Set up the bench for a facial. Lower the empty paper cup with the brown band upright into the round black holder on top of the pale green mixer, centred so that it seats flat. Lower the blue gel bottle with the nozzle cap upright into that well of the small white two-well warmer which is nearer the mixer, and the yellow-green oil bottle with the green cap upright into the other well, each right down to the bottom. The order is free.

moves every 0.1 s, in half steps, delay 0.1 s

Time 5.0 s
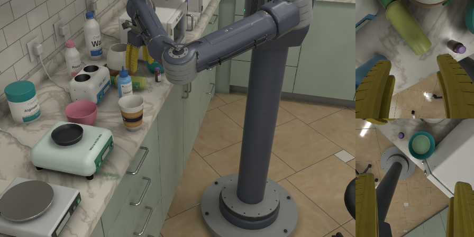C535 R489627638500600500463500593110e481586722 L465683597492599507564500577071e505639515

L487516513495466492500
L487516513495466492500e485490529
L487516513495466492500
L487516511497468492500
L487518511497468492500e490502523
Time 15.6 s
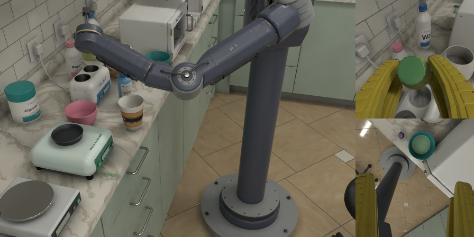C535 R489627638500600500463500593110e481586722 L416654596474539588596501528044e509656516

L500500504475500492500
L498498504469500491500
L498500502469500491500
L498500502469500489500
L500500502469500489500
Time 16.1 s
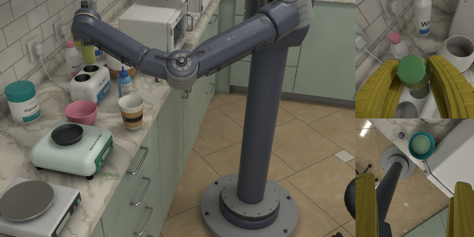C535 R489627638500600500463500593110e481586722 L415654597477558578596500528044e505644517

L500498502469500491500
L498498502471500491500
L498498502482500494500
L500498500
hold
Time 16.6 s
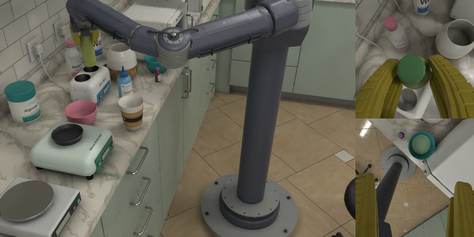C535 R489627638500600500463500593110e481586722 L415654598482578561596500528044e499629522

hold
L502502502500500502500
L504508500
L502522500500500502500e504524498
L500538500
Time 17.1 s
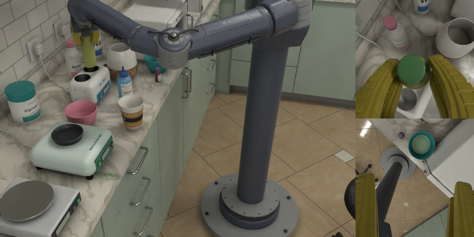C535 R489627638500600500463500593110e481586722 L416656597481578560596501528044e500632521

L500558500
L500568498
L500572500
L500566500
L500550500
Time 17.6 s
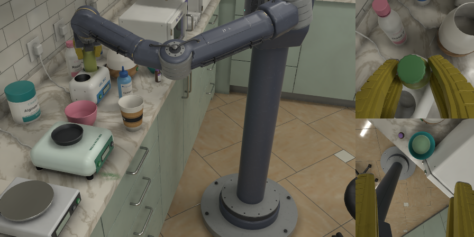C535 R489627638500600500463500593110e481586722 L415671597481577560596501528044e502640522

L502534498
L500514500
hold
L500502500
hold
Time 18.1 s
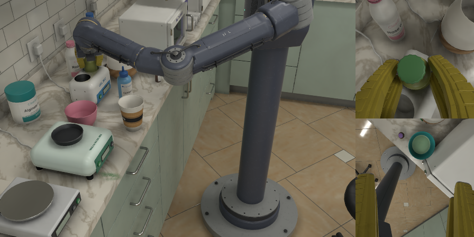C535 R489627638500600500463500593110e481586722 L415679597481577560596501528044e503644522

L502502500500500500528
hold
hold
hold
hold
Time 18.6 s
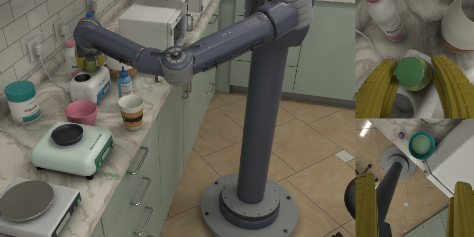C535 R489627638500600500463500593110e481586722 L416679597481577560596501528061e503645522

hold
hold
hold
hold
hold
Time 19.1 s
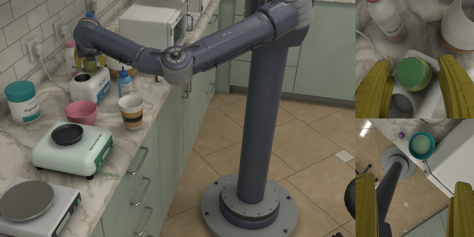C535 R489627638500600500463500593110e481586722 L416679597481577560596501528073e503645522

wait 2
L503472486
L511442471
L524428454496502500500
L541430443492506497512
L560446433490508495500e528462436
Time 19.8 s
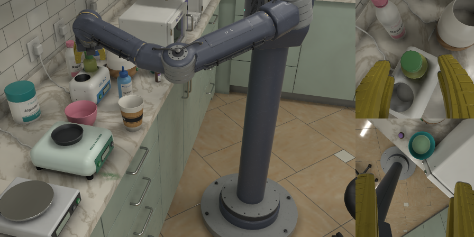C535 R489627638500600500463500593110e481586722 L418669592481578560596502528073e504639516

L575466428486510495500e536472431
L581486427484512495500
L585500429484514495500
L584510433482514494500
L580514439484512495500
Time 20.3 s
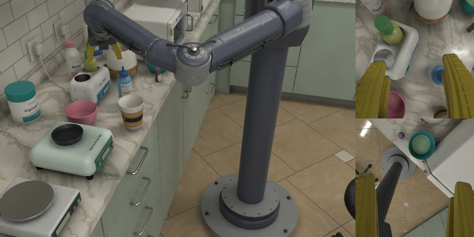C535 R489627638500600500463500593110e481586722 L438661573489586551598502519085e515631497

L565514451488510495500
L545510464490508495500
L524506482
hold
hold
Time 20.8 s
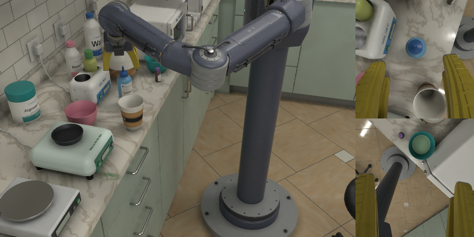C535 R489627638500600500463500593110e481586722 L453663561495591542599500512085e524628486

L500500500
L502504502
L499520510
L498540520
L498562528
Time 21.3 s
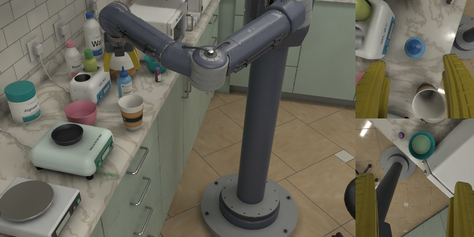C535 R489627638500600500463500593110e481586722 L453665562495591542599500511085e523629487

L495572532
L495570532
L497562530
L498548522
L499532514
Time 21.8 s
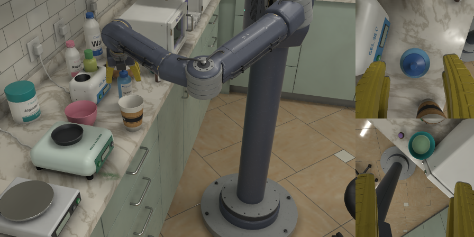C535 R489627638500600500463500593110e481586722 L452683570496591542599500511085e521639492

L499516508
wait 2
L500500500500500500460
L500500500500500500460
L500500500500500500460
hold
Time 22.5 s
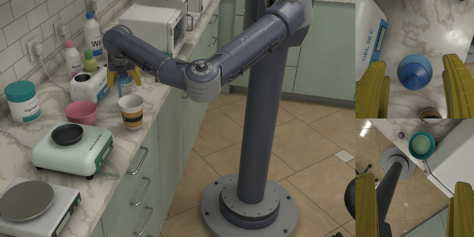C535 R489627638500600500463500593110e481586722 L452687572495591542599500511085e521642493

hold
L500500500500500500460
L500500500500500500470
hold
hold
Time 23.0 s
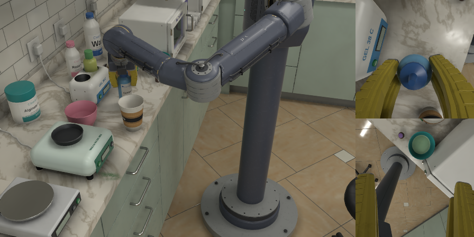C535 R489627638500600500463500593110e481586722 L452687572495591542599500511046e521642493

hold
hold
hold
L500472500
L498440500e492472499
L494410499e488456501
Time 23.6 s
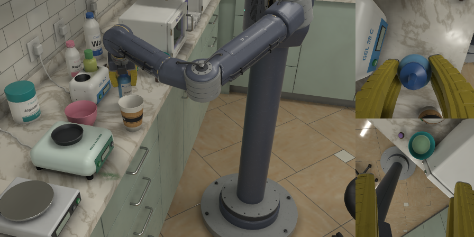C535 R489627638500600500463500593110e481586722 L452686572495591542599500511045e521641493

L490398501
L480396502
L465404505
L441426509
L421450513
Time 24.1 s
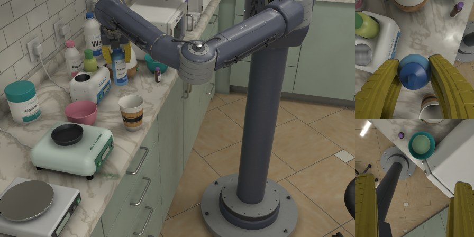C535 R489627638500600500463500593110e481586722 L447660573496591542599500511045e515626495

L406476516
L400494515500500502500
L400504515
L406506514
L427506510
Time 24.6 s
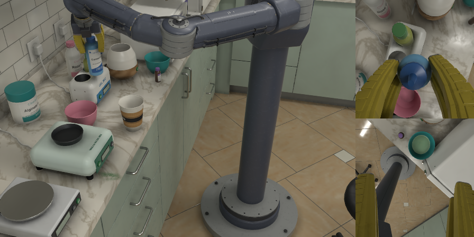C535 R489627638500600500463500593110e481586722 L422654577497590543599499511045e501616516

L449506506
L474504502
L492502501
hold
hold
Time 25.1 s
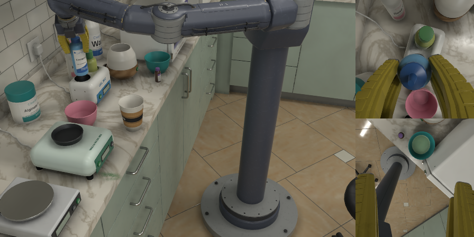C535 R489627638500600500463500593110e481586722 L411655578496591542599500511045e495613530

hold
L502504500
L502510500
L502524498
L502536498
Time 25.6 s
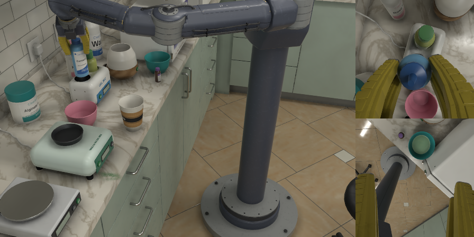C535 R489627638500600500463500593110e481586722 L411657578495591542599500511045e496614529

L500556500
L500570500
L500572500
L500564498e502544504
L500548500
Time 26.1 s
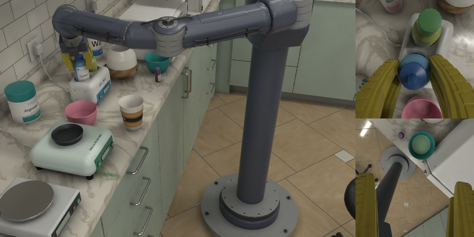C535 R489627638500600500463500593110e481586722 L411674578496591542599500511045e496623529

L500534500
L500514500
hold
L500502500498500500500
hold
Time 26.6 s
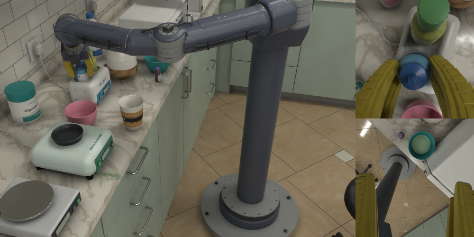C535 R489627638500600500463500593110e481586722 L411680578495591542599500511045e496628529

L500502500500500500530
hold
hold
hold
hold
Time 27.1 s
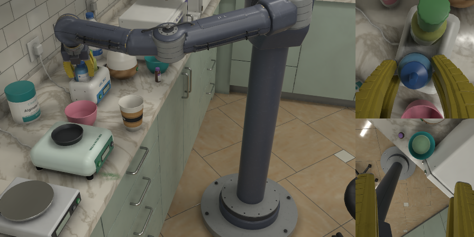C535 R489627638500600500463500593110e481586722 L411680578495591542599500511059e496629529

hold
L500500500
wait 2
L503474488
L506448474
L516430457496502500500
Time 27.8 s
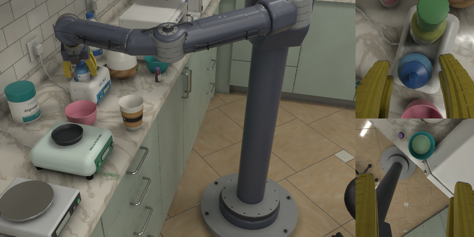C535 R489627638500600500463500593110e481586722 L411678578496591542599500511075e497628528

L528432450492504499535
L547450440482504498500
L568474436472506498500
L578498437468508495500
L583516441466510495500
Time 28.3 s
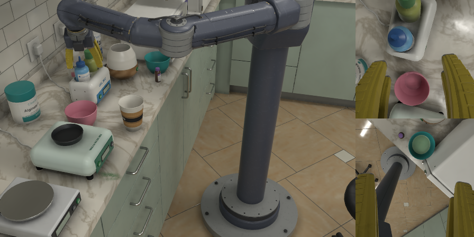C535 R489627638500600500463500593110e481586722 L421664563497595530600501508088e503616513

L583528445466510497500e537490443
L583536449466508497500
L583540449466508497500
L583538451468508497500
L580536453468508499500
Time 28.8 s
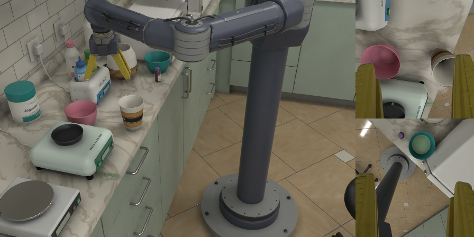C535 R489627638500600500463500593110e481586722 L444671548499600499600501499110e513612497

L574534456470508499500
L557526467476506498500
L538518477484504499500
L519510488492502499500
hold
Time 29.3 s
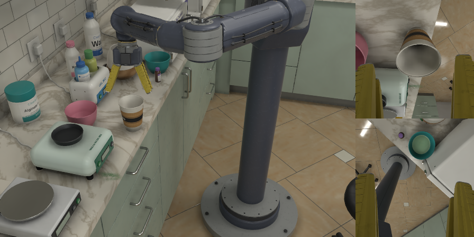C535 R489627638500600500463500593110e481586722 L461678538498597475600501493110e520609489

L502500500
hold
L500504498
L499526494
L499550488498498498500
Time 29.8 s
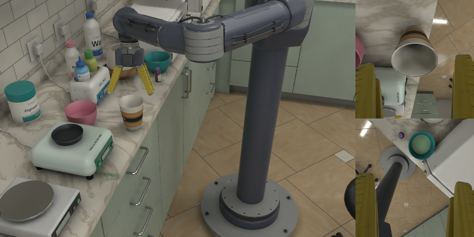C535 R489627638500600500463500593110e481586722 L462679537498597474600500493110e520609489

L499556486
L499544490
L501524494
hold
hold
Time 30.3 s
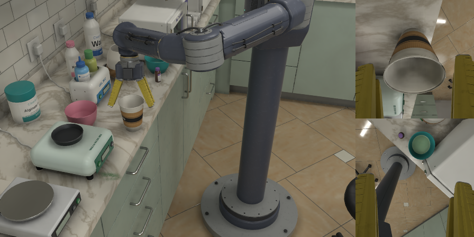C535 R489627638500600500463500593110e481586722 L462690534499596474600499494110e520616489

L502500500500500500470
hold
L500500500
hold
hold
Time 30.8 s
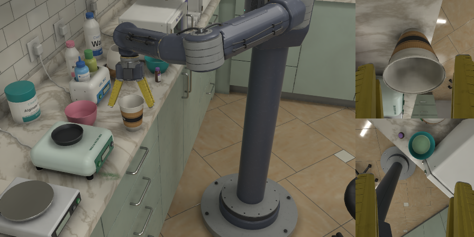C535 R489627638500600500463500593110e481586722 L462690534499596474600499494107e521616488

hold
hold
hold
hold
hold
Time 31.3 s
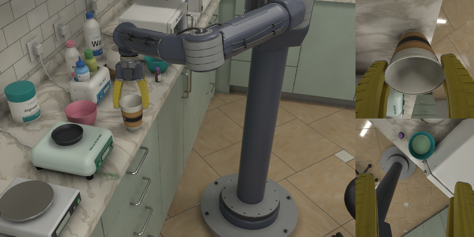C535 R489627638500600500463500593110e481586722 L462690534499596474600499494080e520616488

hold
L498472500500502500500
L494440495500504500500e507468495
L483420484500512500500
L468418471500518500500
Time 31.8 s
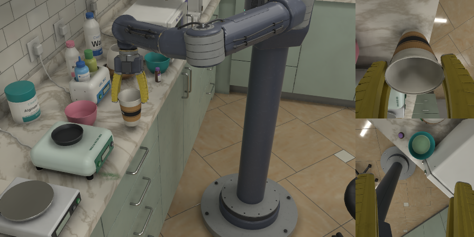C535 R489627638500600500463500593110e481586722 L461682534498596474600500491081e521612488

L452424456500520500500
L442436449500520500500
L435448442500522500500
L431456438500522500500
L427468435500520502500
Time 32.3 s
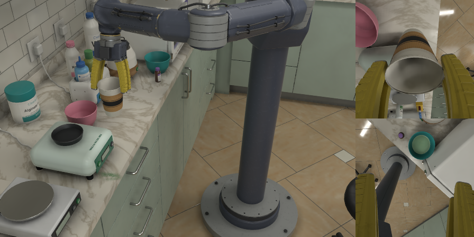C535 R489627638500600500463500593110e481586722 L446664521493597475596499472081e522600488

L426478433500520502500
L424488433500522502500
L424494433500522502500
L426502433498520502500
L431506438498518502500
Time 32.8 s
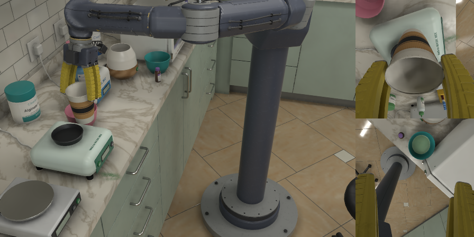C535 R489627638500600500463500593110e481586722 L426659502489597478588500453081e517598494

L446506453498516502500
L463502467498512502500
L479502484
L492504495
hold
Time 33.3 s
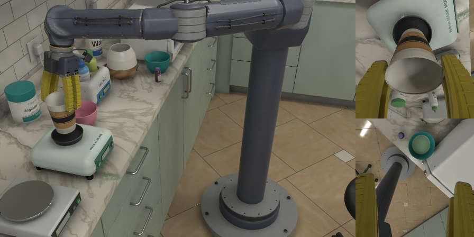C535 R489627638500600500463500593110e481586722 L415660493486597479583500444081e510602503

hold
L500516502500500502500
L500532504
L500536502
L500528502
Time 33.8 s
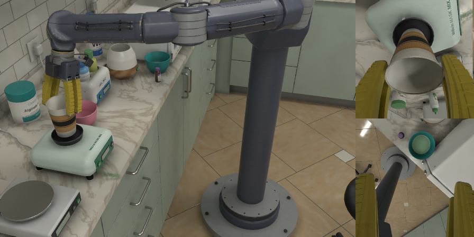C535 R489627638500600500463500593110e481586722 L415664493485597479583500444081e510604502

L500518500
L500510500
hold
hold
hold
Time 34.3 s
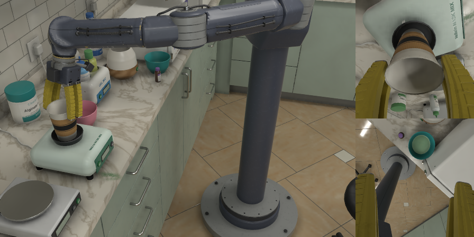C535 R489627638500600500463500593110e481586722 L415668493485597479583501444080e510606502

L500502500500500500529
hold
hold
hold
hold
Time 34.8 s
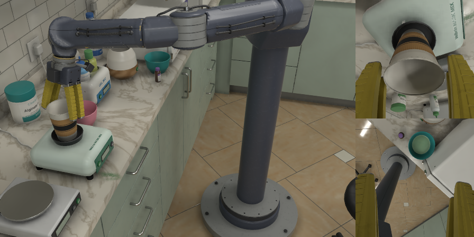C535 R489627638500600500463500593110e481586722 L415668493485597479583500444102e510606502

hold
hold
hold
L509472507e509490489
L521446516
L542432524
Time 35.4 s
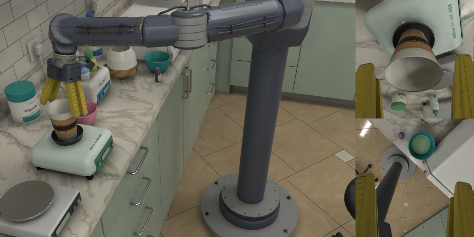C535 R489627638500600500463500593110e481586722 L417662495485596478583501444110e512603499

L561436532
L575444533
L578454531500500498500
L562466524
L545478516
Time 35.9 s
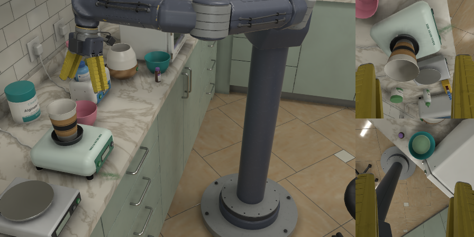C535 R489627638500600500463500593110e481586722 L434649502484596478583501444110e523594488

L523490508
hold
hold
hold
hold
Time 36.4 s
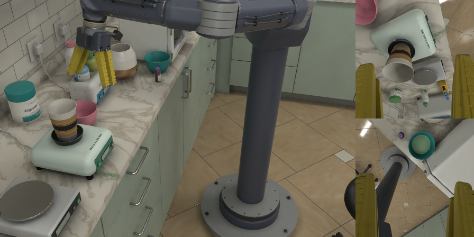C535 R489627638500600500463500593110e481586722 L438647504485596478583500444110e527591486

hold
hold
hold
hold
hold
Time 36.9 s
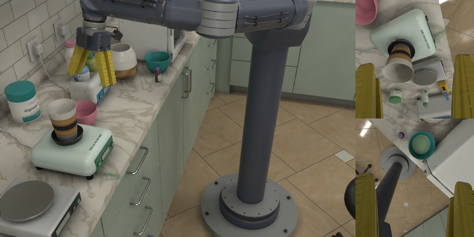C535 R489627638500600500463500593110e481586722 L438647504485596478583500444110e527591486

hold
hold
hold
hold
hold
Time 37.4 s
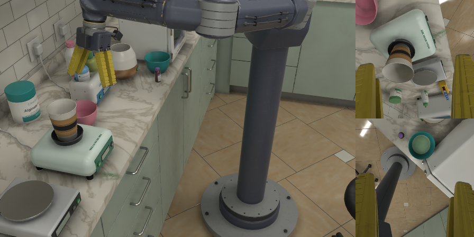C535 R489627638500600500463500593110e481586722 L438647504485596478583500444110e527591486

done
